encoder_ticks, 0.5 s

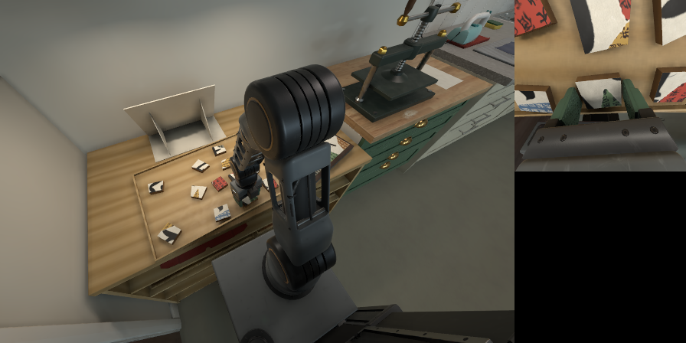R joints -1 13 143 0 24 -10, 336 4 26, 0 0 -100, 18 -98 0, 67. Torso joints 448. Base. Head -27 54. Camera 5 133 666, 52 -27 -81, -46 -89 0
2039,2199,3674,2048,2318,1937,67,448,0,0,2048,1738,2663

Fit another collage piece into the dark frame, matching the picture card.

2041,2199,3675,2048,2317,1935,56,448,0,0,2048,1738,2662
